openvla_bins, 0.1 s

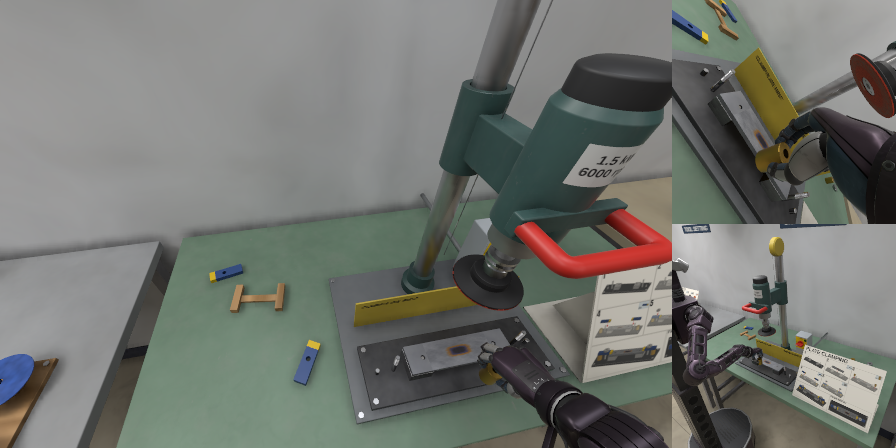R 292 274 496, 13 49 86, -42 -76 50, 23, tips 12 21 104, 20 55 105, 6 58 105, -9 35 47, -18 35 43. Base. Camera 668, 0 -73 -69

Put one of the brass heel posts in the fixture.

148 124 131 127 144 142 28 128 128 128 128 128 128 128 128 128 128 128 128 128 128 128 128 128 128
